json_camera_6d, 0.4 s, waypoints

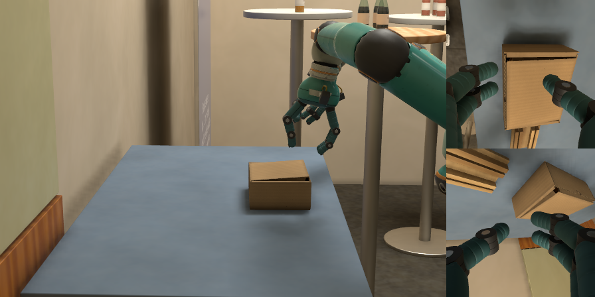R 203 -82 1896, -47 82 -33, 57 0 -82, 23, tips 0 -21 145, 12 19 146, -12 19 147. L 184 -11 1628, -19 95 23, -98 -19 -3, 47, tips 0 33 146, 12 -31 147, -12 -32 147. Base. Camera 510, 0 -97 -23
{"right": {"position": [0.203, -0.082, 1.896], "rotation": [0.672, 0.574, 0.469, 0.575, -0.005, -0.818], "gripper": 0.023, "thumb": [0.000, -0.021, 0.145], "index": [0.012, 0.019, 0.146], "middle": [-0.012, 0.019, 0.147]}, "left": {"position": [0.184, -0.011, 1.628], "rotation": [-0.019, 0.226, -0.974, -0.981, -0.194, -0.026], "gripper": 0.047, "thumb": [0.000, 0.033, 0.146], "index": [0.012, -0.031, 0.147], "middle": [-0.012, -0.032, 0.147]}, "base": [0.000, 0.000, 0.000]}

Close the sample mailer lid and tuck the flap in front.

{"right": {"position": [0.203, -0.081, 1.897], "rotation": [0.672, 0.574, 0.468, 0.575, -0.005, -0.818], "gripper": 0.023, "thumb": [0.000, -0.021, 0.145], "index": [0.012, 0.019, 0.146], "middle": [-0.012, 0.020, 0.147]}, "left": {"position": [0.176, 0.006, 1.698], "rotation": [-0.018, 0.228, -0.973, -0.996, -0.090, -0.002], "gripper": 0.030, "thumb": [0.000, 0.023, 0.146], "index": [0.012, -0.021, 0.147], "middle": [-0.012, -0.024, 0.147]}, "base": [0.000, 0.000, 0.000]}
